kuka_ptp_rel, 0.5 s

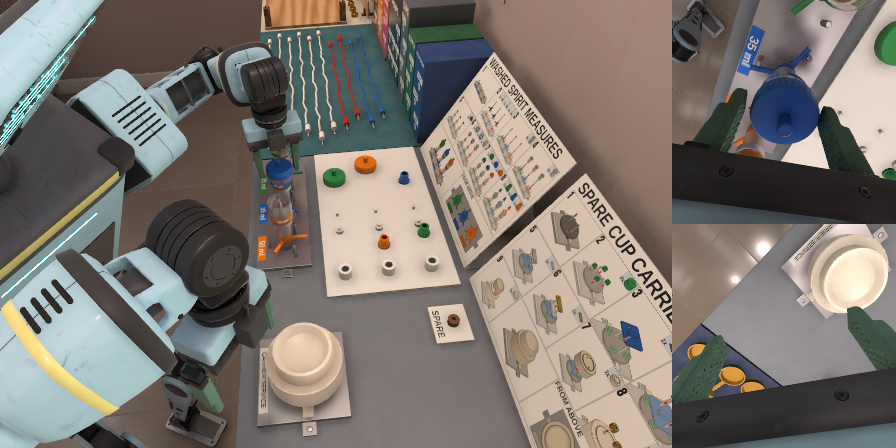R joints 140 14 -91 85 -70 96 -108, 497 -22 237, 0 0 -100, 0 100 0, 110. L joints -25 76 73 138 98 -109 -12, 280 433 134, 0 0 -100, 74 67 0, 66. Torso joints 378. Base. Camera 737 -219 755, -31 63 -71, 91 41 -4

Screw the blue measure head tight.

R: PTP_REL {A1 0.31, A2 -0.05, A3 0.15, A4 -0.15, A5 0.13, A6 0.23, A7 -0.03}
L: PTP_REL {A1 -3.68, A2 0.35, A3 3.76, A4 -0.11, A5 0.70, A6 0.75, A7 59.07}
SET_torso({t1 -2.2})
